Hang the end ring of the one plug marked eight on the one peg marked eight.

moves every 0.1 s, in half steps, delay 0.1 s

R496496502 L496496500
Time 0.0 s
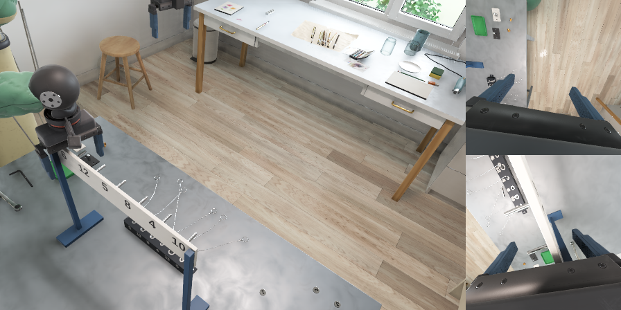C543 R424656394500600500429500429110e298620385 L466620508500600500570500571110e455588632

L498498494
R498498500 L501502484
L506510462498502498500
L512518439496502496494
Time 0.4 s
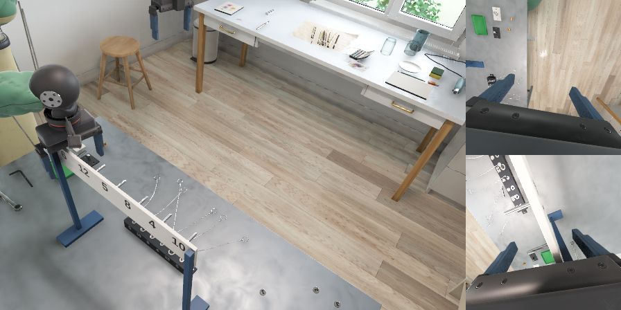C543 R424656394500600500429500429110e298620385 L466621506500600500570500571110e456589631

L517530415496506496500
L520544399496510496483
L520556395494514496500
R496496502 L520568393494518494479
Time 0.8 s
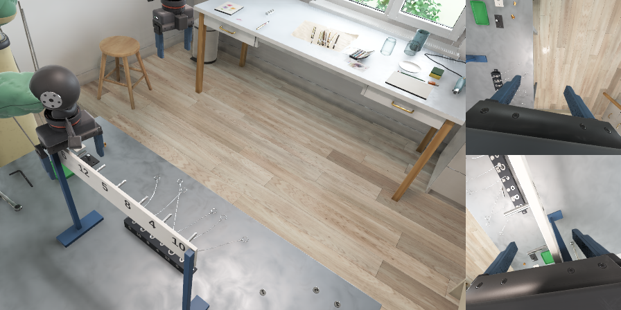C543 R424656393500600500429500429110e298620385 L471629487502600497574500567087e459594616

L522576403494520494500
L519582411492520494479
L517594417492522494500
L514600425492522496489
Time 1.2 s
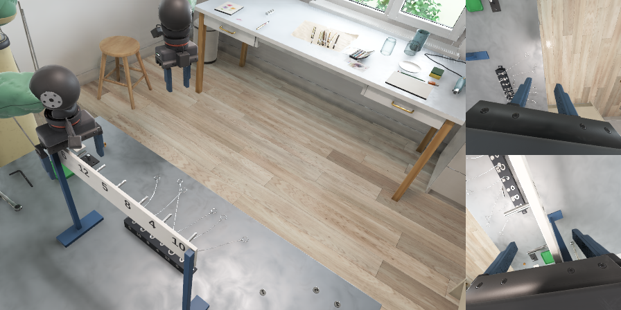C543 R424656394500600500429500429110e298620385 L476647466505600493583500555046e460602598

L512608431492520496500
L511614441492520496500
L511614451492520496500
L506618458492520496500
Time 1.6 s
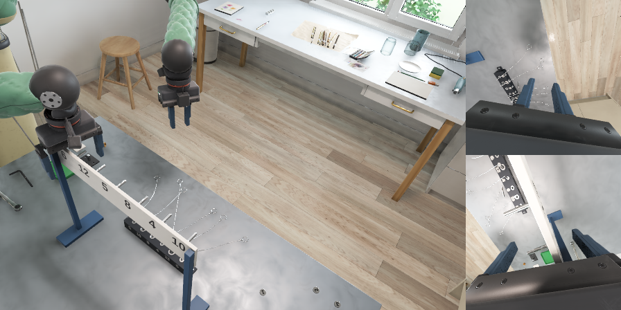C543 R424656393500600500429500429110e298620385 L479671452505599487591501542035e458612586

L504622466490516495500
L504618474490512495500
L501610484492508496500
L500592492494504496500
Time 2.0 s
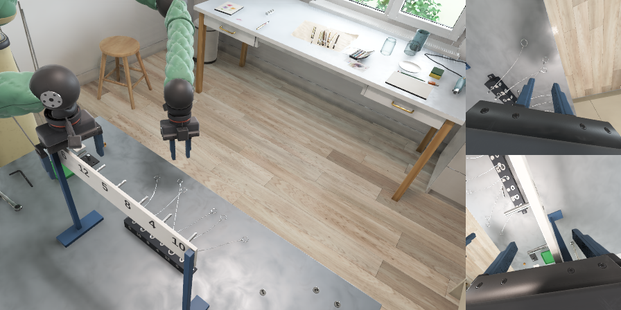C543 R424656394500600500429500429110e298620385 L481698445506598481595501532035e455623580

L500566496496502498500
L498540498
L498518502
L498506502498500498500
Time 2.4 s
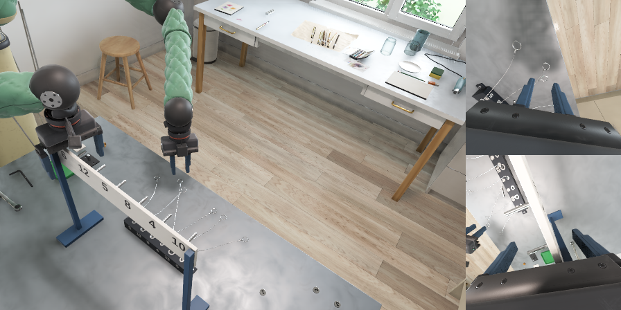C543 R424656394500600500429500429110e298620385 L481711444506598479595500530035e452629578

hold
hold
L498496500
hold
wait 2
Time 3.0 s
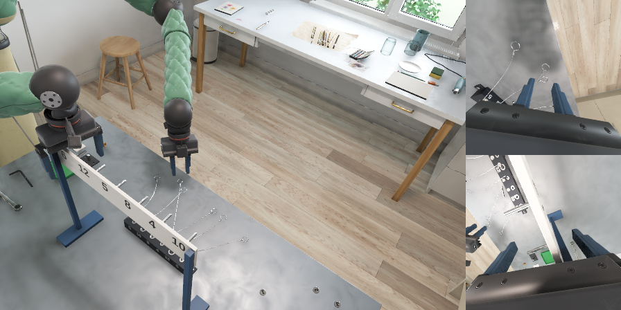C543 R424656394500600500429500429110e298620385 L481712444507597478595500530035e452630578

hold
hold
L496492502
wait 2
L496496500
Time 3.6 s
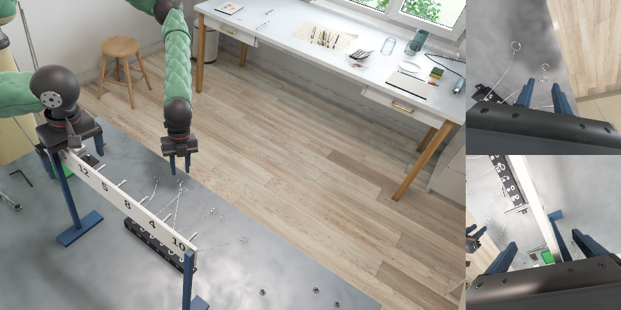C543 R424656394500600500429500429110e298620385 L481711444507597478595500530035e452630578

hold
L496498500500500500496
L498504500
L498512498500500500483
L496526494500502500500
L497540490
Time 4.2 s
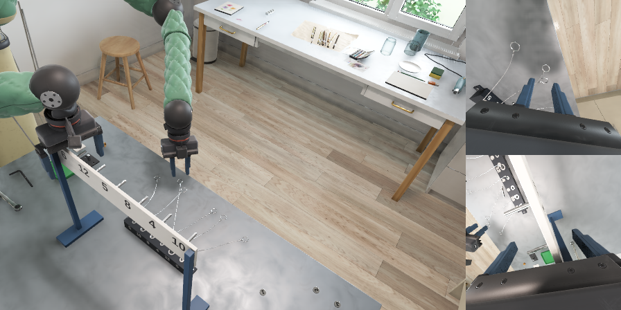C543 R424656394500600500429500429110e298620385 L481713444507597478595500530035e451630578

L497542490500502500500
L498534492
L500526494e492508461
L498520494e496500462
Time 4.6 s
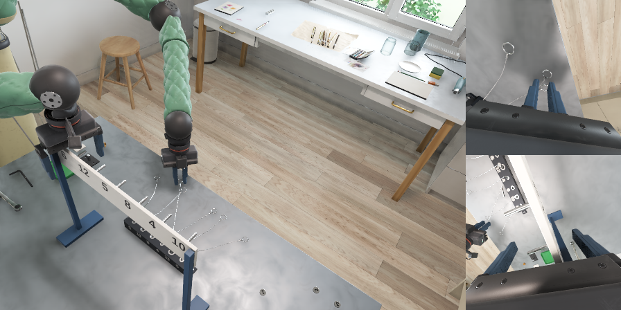C543 R424656394500600500429500429110e298620385 L481722442506597479596500529018e449634574

L498514496e496500464
L498510498e494504470
L498508498e494506470
hold
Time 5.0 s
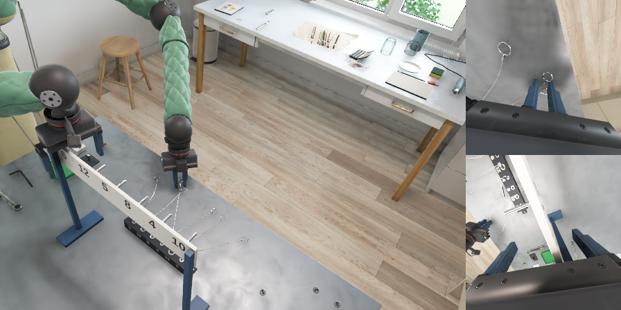C543 R423656394500600500429500429110e298620385 L481725441506597478596500529018e450632572

hold
hold
L498504498
L498500498500502500482
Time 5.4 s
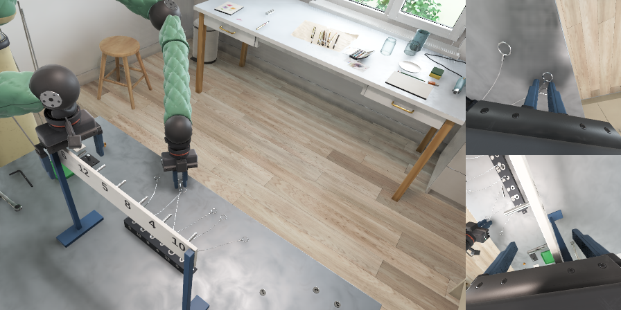C543 R424656394500600500429500429110e298620386 L481725441506598479596500529018e450632571

hold
hold
hold
hold
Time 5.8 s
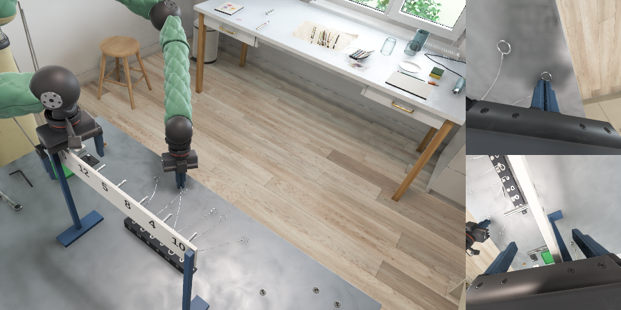C543 R424656393500600500429500429110e298620385 L482725440506598479596500528002e450632570

hold
L496500502
hold
hold
L496490502
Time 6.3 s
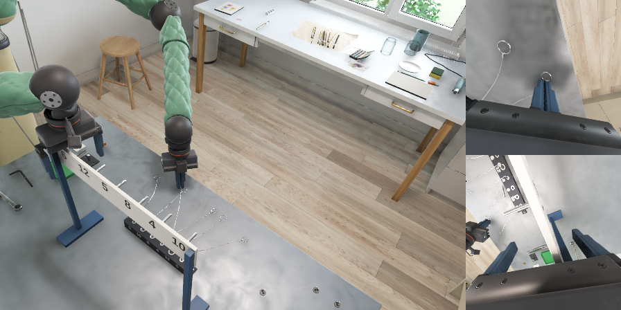C543 R424656394500600500429500429110e298620385 L482725440506597479596500528002e450632571

L496476502500498500500
L496450496500492506500
L495432490499484514500
L493426482500470526500
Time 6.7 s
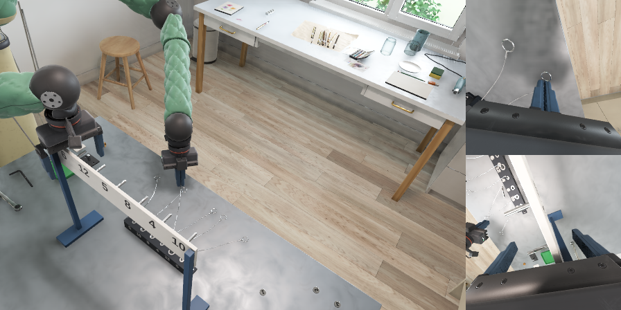C543 R424656394500600500429500429110e298620385 L481721440505598479595502531002e451630572

L491432477500458538500
L490440473499452544500
L490444471499450544500
L490446469499450544500
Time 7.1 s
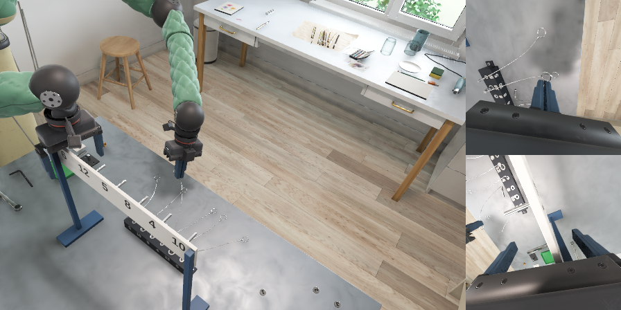C543 R424656394500600500429500429110e298620385 L480706436487596477579524556002e452628569

L490448465497450544500
L490452461498450542500
L490454459500452542500
L491454455499452544500
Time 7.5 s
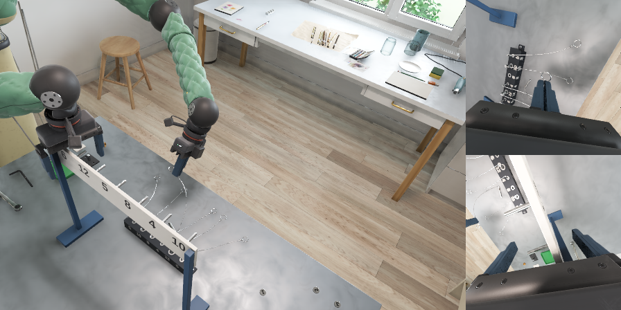C543 R424656394500600500429500429110e298620385 L479696428466588467542545579002e450629564

L491456451497450544500
L493460450497448544500
L493466450498450542500
L491470445498450542500
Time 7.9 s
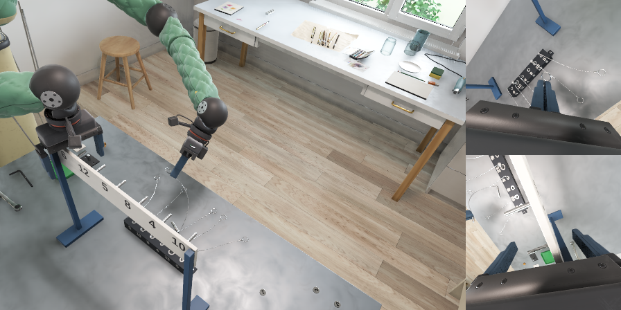C543 R424656394500600500429500429110e298620385 L478688418454575452495552585002e448632560

L493472446499450544500
L493472446497450544500
L493472446498450542500
L495470452500450542500
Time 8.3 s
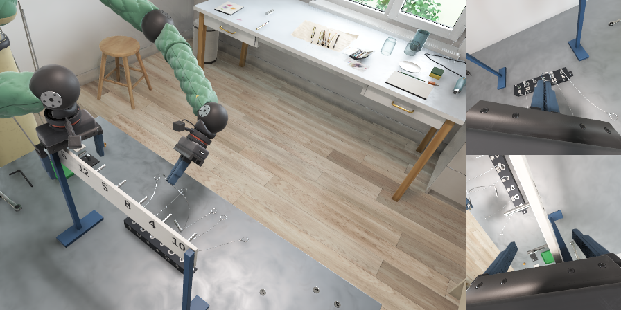C543 R424656394500600500429500429110e298620385 L477682406453559434448542574002e444637557

L497462456498450542500
L496454468498454540500
L499444480498460534500
L499434490499474522500
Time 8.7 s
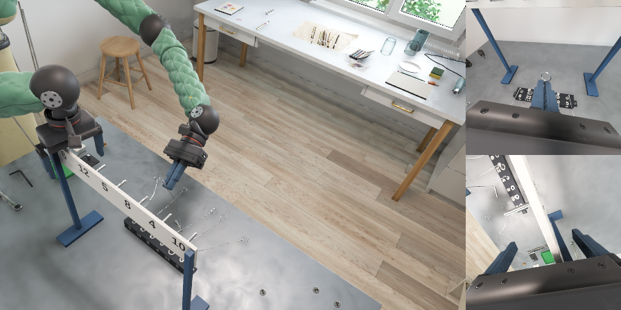C543 R424656394500600500429500429110e298620385 L476675397464545418415521549002e442641558

L498430498499486510500
L496426500
L496428500
L496428496
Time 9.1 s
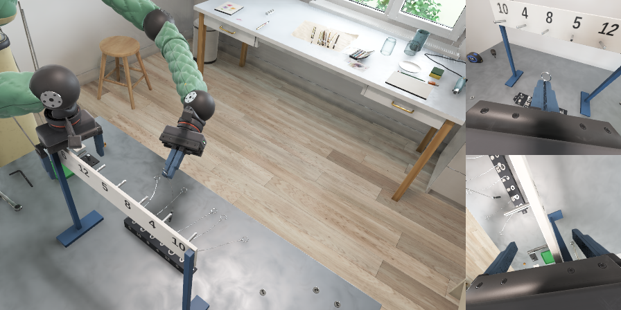C543 R424656394500600500429500429110e298620385 L477661396471541414408512537002e446637562

L497432486
L496454460
L494482434
L492504423
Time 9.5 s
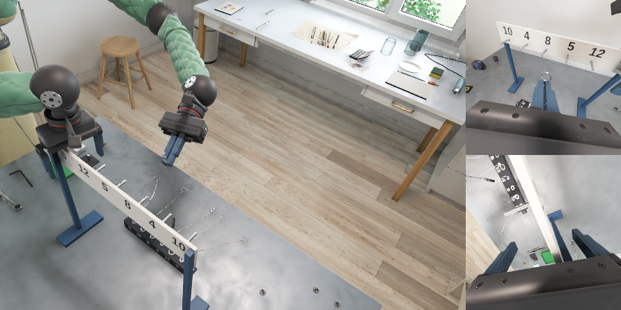C543 R424656394500600500429500429110e298620385 L477649392470541414408512537002e448631559

R496498500 L496514430
L497512452
L498508472
R498496500 L499500488
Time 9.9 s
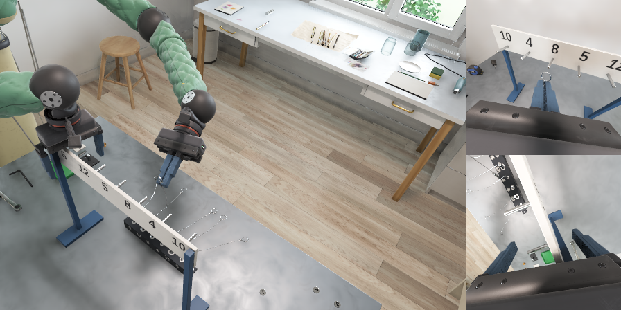C543 R424656394500600500430500429110e298620385 L476651378470541414408511538002e444630543

hold
L498496500
L498496500
hold
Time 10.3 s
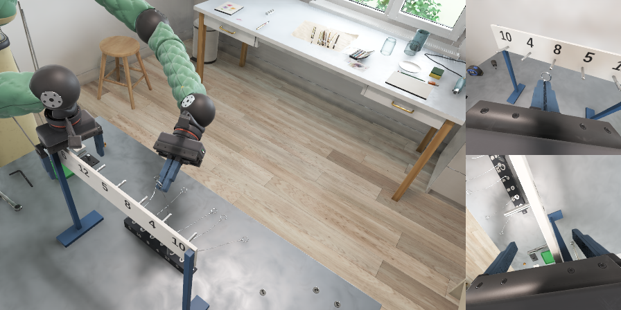C543 R424656394500600500429500429110e298620385 L477652376470541414408512538002e443630541

R496496500
L496496502
hold
hold
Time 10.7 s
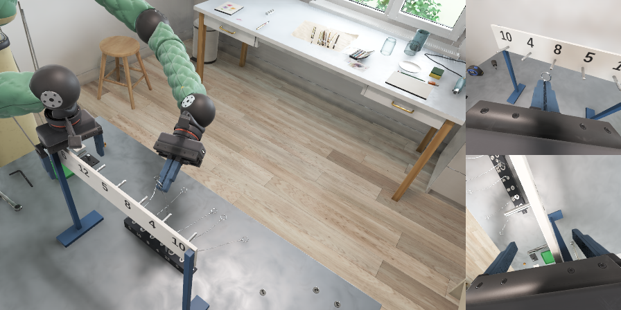C543 R424656394500600500429500429110e298620385 L477652376470541414408512537002e443630541

hold
hold
hold
hold
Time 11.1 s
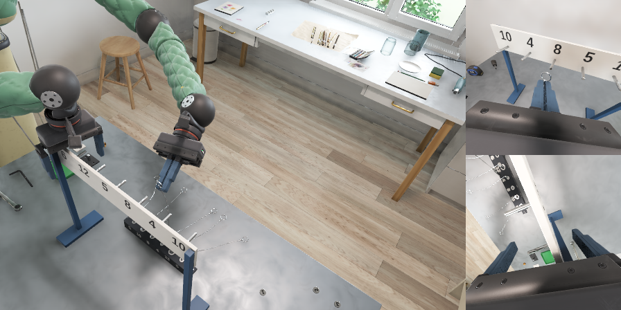C543 R424656394500600500429500429110e298620385 L476652376470541414408512537002e443630541

hold
hold
hold
hold
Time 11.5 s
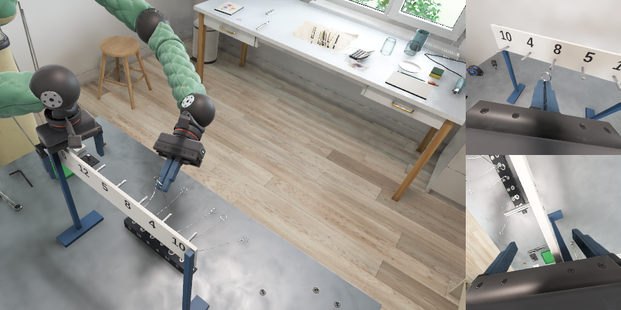C543 R424656394500600500429500429110e298620385 L476652376470541414408512537002e443630541

hold
hold
hold
hold
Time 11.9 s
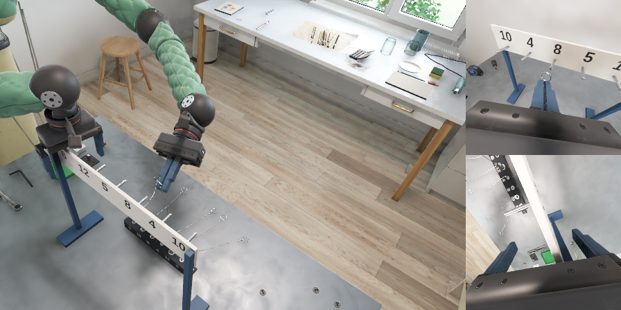C543 R424656394500600500429500429110e298620385 L476652376470541414408512537002e443630541

hold
hold
hold
hold
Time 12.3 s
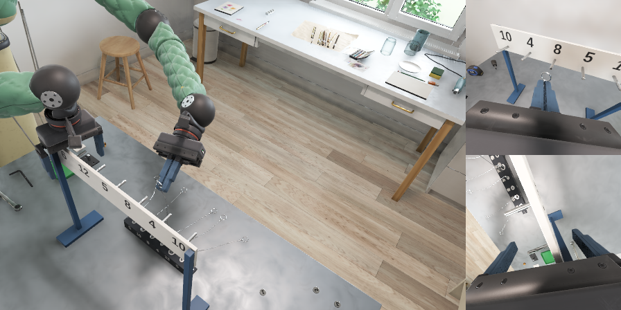C543 R424656394500600500429500429110e298620385 L476652376470541414408512537002e443630541

hold
hold
hold
hold
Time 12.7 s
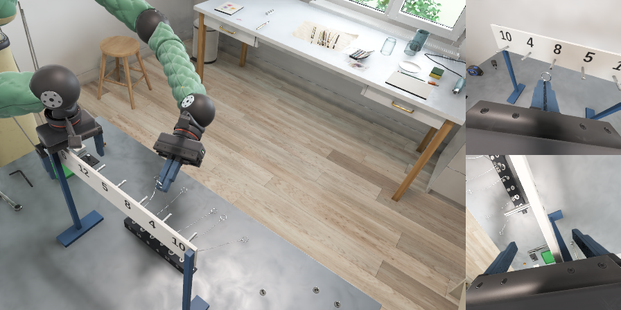C543 R424656394500600500429500429110e298620385 L476652376470541414408512537002e443630541

hold
hold
hold
hold
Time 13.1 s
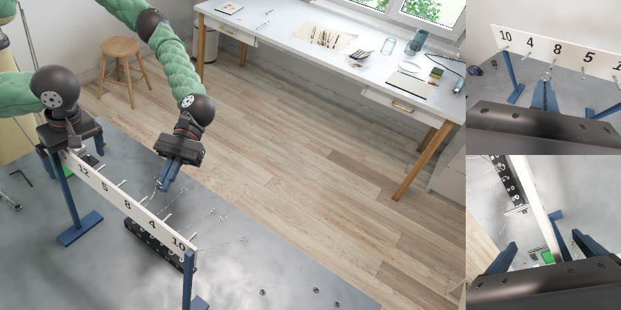C543 R424656394500600500429500429110e298620385 L476652376470541414408512537002e443630541

hold
hold
hold
hold
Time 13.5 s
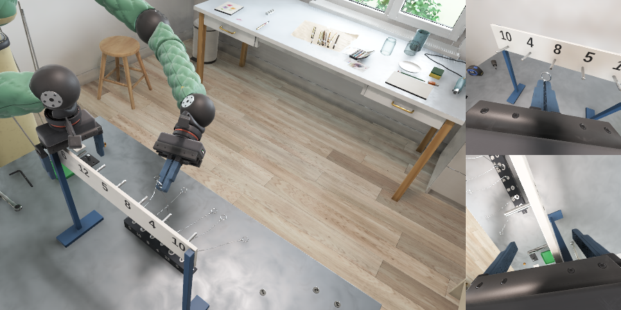C543 R424656394500600500429500429110e298620385 L476652376470541414408512537002e443630541

hold
hold
hold
hold
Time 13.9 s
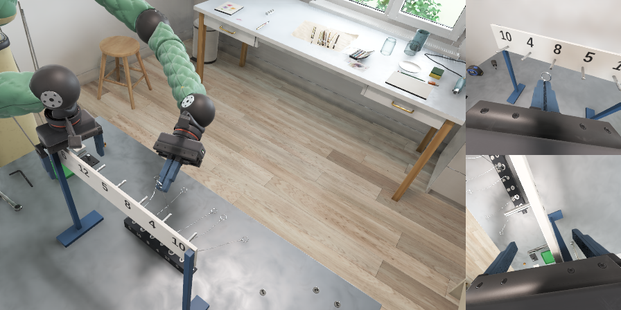C543 R424656394500600500429500429110e298620385 L476652376470541414408512537002e443630541

hold
hold
hold
hold
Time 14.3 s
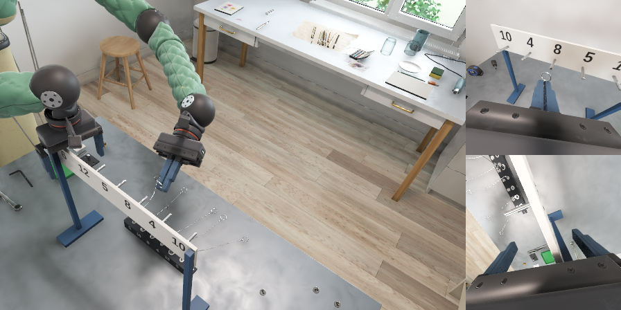C543 R424656394500600500429500429110e298620385 L476652376470541414408512537002e443630541

hold
hold
hold
hold
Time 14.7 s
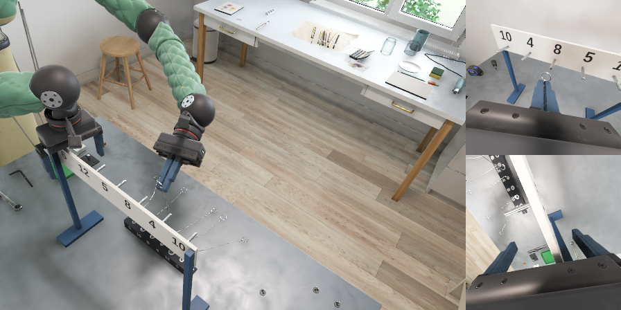C543 R424656394500600500429500429110e298620385 L476652376470541414408512537002e443630541

hold
hold
hold
hold
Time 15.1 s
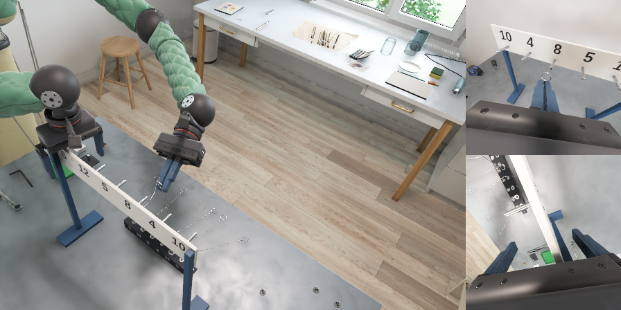C543 R424656394500600500429500429110e298620385 L476652376470541414408512537002e443630541

hold
hold
hold
hold
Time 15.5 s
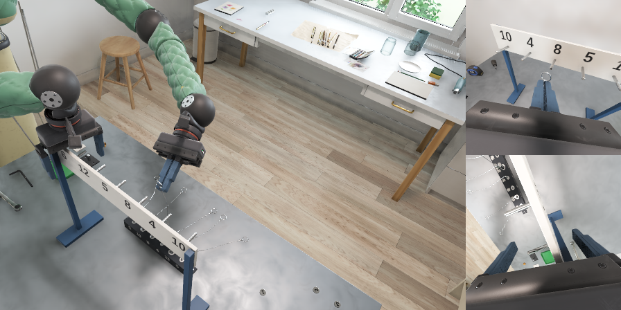C543 R424656394500600500429500429110e298620385 L476652376470541414408512537002e443630541

hold
hold
hold
hold
